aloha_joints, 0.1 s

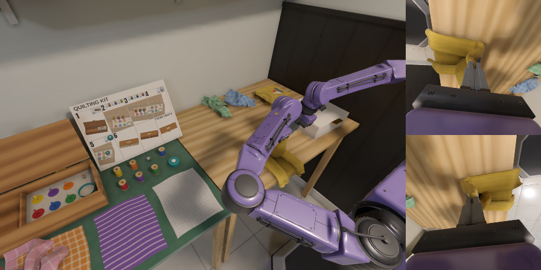R joints 134 25 60 106 -40 -73 -2, 483 -33 130, 20 14 -97, -98 2 -20, 4. L joints 104 42 93 111 -52 -104 14, 482 87 130, 21 -14 -97, 98 3 20, 4. Torso joints 590. Base. Camera 117 636 717, 63 -39 -67, -53 -84 -2
[1.811, 0.731, 1.620, 1.940, -0.913, -1.810, 0.241, 0.05, 2.347, 0.439, 1.044, 1.843, -0.706, -1.281, -0.034, 0.04, 0.590, 0.000, 0.000, 0.000]

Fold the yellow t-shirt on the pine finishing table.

[1.810, 0.731, 1.620, 1.939, -0.914, -1.809, 0.239, 0.05, 2.346, 0.438, 1.043, 1.842, -0.708, -1.281, -0.034, 0.04, 0.590, 0.000, 0.000, 0.000]
